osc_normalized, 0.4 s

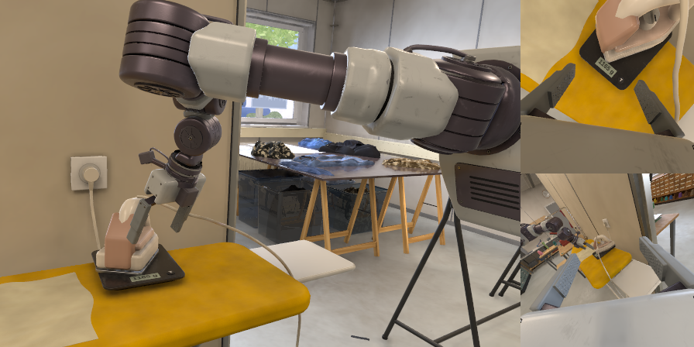R 452 -193 346, 54 84 -7, 82 -54 -19, 104. L 532 428 128, 38 21 -90, 40 -92 -4, 104. Camera -233 689 398, 82 -54 -18, -54 -84 6

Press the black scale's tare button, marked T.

[0.000, 0.000, 0.000, 0.000, 0.000, 0.000, -1.00, -0.092, 0.036, -0.322, -0.039, -0.033, 0.156, -0.99]
